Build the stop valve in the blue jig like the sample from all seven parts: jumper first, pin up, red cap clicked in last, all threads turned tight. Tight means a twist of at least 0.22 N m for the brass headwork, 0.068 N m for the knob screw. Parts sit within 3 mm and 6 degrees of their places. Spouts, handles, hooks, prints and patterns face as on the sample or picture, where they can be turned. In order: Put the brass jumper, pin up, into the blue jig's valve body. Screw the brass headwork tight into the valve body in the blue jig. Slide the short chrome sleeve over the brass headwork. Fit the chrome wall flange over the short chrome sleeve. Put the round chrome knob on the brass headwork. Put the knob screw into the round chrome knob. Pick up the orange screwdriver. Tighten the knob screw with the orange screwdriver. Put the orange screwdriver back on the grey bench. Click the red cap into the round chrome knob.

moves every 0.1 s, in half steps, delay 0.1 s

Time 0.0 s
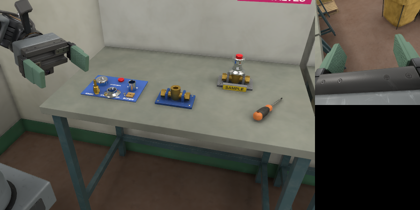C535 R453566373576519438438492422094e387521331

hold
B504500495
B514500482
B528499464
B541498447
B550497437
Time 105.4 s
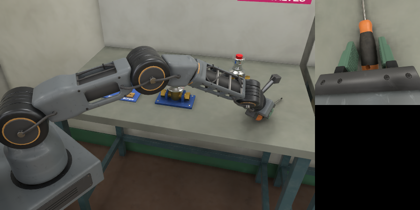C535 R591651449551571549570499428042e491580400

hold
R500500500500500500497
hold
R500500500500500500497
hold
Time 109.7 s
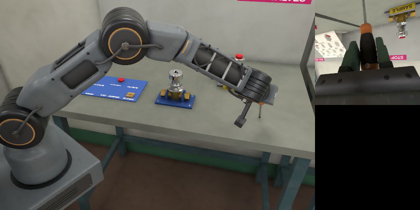C535 R577622429538569562415500552032e482552386

R492510489467502520500
R494504489473500518497
R497504492481500512500
R499502496489500506500
R499502498494500502500
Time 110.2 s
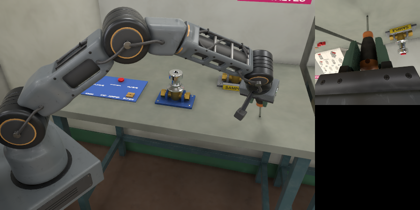C535 R576623427530582548415500552031e482553388

hold
hold
R501500502500500500497
hold
hold
R500500500
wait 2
R500500500500500500490
R500500500500500500490
R500500500500500500490
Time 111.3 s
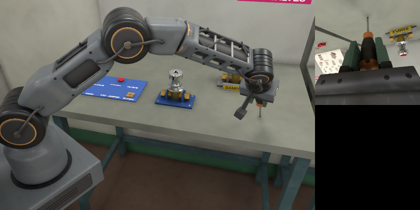C535 R576623427530582548415501552030e482553388

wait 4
R500494500
R500484500
R497466502497496500500
R490448507496488498500
R481430514492476493500
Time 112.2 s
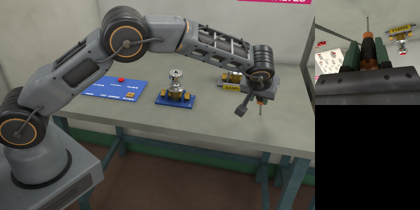C535 R576618427529583547414502550030e480550389

R473418520488464491500
R463408528484454489500
R458406531482446486500
R455408534481442484500
R455416534482442486500
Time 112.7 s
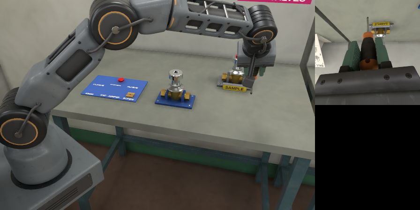C535 R567595434519587546402515512030e474544391

R454434535482440486500
R450454537481436484500
R450474540481434484500
R450486540481432484500
R449490538482430486500
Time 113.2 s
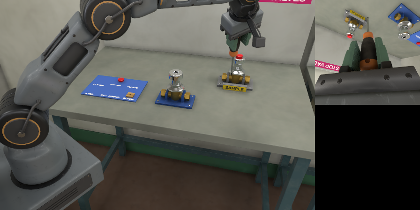C535 R553582445506593537419526447030e470541396

R446490541482430486500
R447492542482430486500
R446494541480428487500
R446494541480428487500
R444494542482428489500
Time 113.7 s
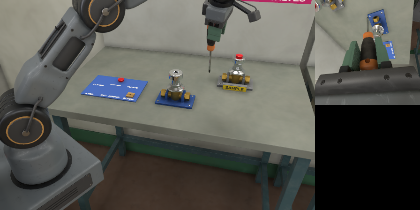C535 R540580454498597523467521408030e465540403

R444498542480430490500
R447502542480432490500
R452506539482436493500
R457508532485444496500
R468510524488460497500
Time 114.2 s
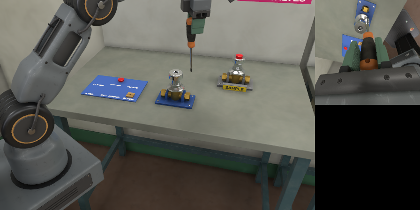C535 R525580465498600505529505405030e460540410

R479508516493474498500
R490502507497488500500
R498500501
R501500502500500500500
hold
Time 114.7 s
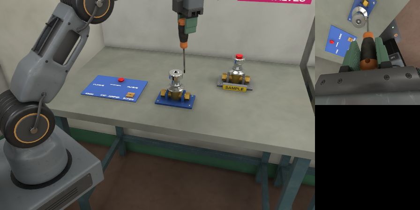C535 R522582468499600499545500411030e458540412

hold
R497500502
R494500505
R487502512
R482504516
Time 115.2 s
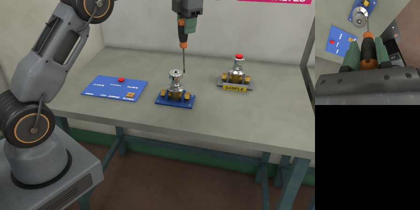C535 R521582469499600500545500411030e458539412

R477504520
R477504520
R482504519
R486506515
R492506509
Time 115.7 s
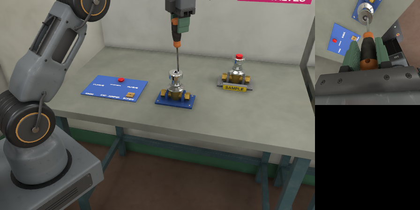C535 R515583474499600499545500411030e455539414

R495504504
hold
hold
hold
R499500498
hold
